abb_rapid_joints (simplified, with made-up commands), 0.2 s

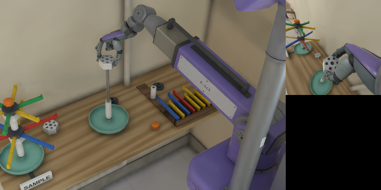R joints -5 100 90 32 -73 -21, 664 175 330, -18 30 -94, 86 50 -1, 50, tips 14 14 122, 24 78 123, 6 79 123, -8 29 64, -17 31 56. Torso joints 660. Base. Camera -457 808 1297, 61 -44 -66, -56 -83 3
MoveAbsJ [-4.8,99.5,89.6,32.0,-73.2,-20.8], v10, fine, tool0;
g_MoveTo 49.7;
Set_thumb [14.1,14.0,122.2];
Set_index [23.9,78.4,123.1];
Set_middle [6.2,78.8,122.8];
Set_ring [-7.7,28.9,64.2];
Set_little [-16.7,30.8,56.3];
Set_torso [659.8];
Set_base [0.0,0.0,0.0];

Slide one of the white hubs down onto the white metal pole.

MoveAbsJ [-4.8,98.5,88.7,32.2,-72.3,-21.4], v50, fine, tool0;
g_MoveTo 35.1;
Set_thumb [14.8,36.0,118.1];
Set_index [23.4,66.6,122.1];
Set_middle [5.5,67.6,120.8];
Set_ring [-8.1,28.8,63.3];
Set_little [-16.0,30.8,57.1];
Set_base [0.0,-0.1,0.0];
